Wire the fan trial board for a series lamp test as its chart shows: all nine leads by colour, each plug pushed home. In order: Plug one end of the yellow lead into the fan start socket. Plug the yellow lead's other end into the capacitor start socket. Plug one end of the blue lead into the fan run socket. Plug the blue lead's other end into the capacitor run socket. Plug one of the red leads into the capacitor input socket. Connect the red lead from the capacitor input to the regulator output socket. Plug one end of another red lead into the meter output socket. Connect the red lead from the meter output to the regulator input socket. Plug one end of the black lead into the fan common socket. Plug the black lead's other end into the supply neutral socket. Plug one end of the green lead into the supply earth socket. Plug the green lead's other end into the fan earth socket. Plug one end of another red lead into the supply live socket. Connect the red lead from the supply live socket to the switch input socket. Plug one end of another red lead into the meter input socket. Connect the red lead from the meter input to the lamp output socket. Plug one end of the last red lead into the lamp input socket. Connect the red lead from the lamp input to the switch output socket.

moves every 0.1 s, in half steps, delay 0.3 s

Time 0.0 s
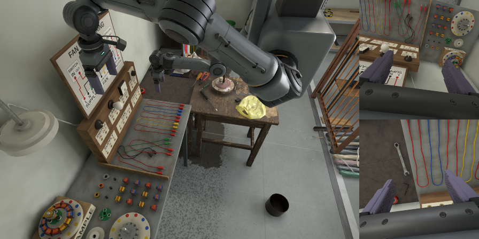C549 R456712514500600500479500402094e544665497 L429604391500600500479500402094e498538361

hold
L503506503498502499500
L511532518491510496500
L529572540481522491500
L551612559471534485500e481524567
L574642565463546479500e479534591
L595658561462552475500e479546599
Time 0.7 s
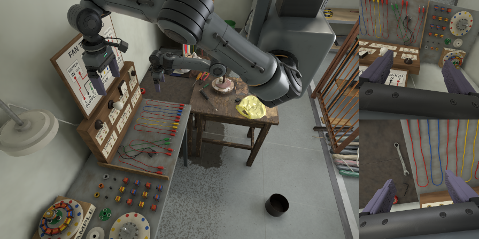C549 R456712514500600500479500402094e544665497 L431609394502600495474496404094e497539363

L609656549464554474500e484552595
L608636533469550477500e492550585
L592602519478540481500e497540567
L564564508486526485500
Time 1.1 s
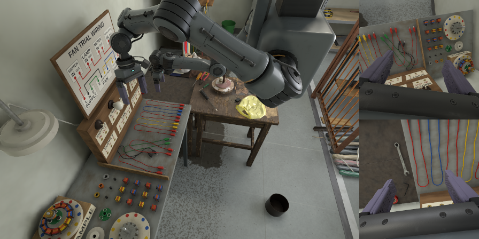C549 R456712514500600500479500402094e544665497 L448641407511593466440479423094e493547381

L530530502494512493500
hold
L500500500
hold
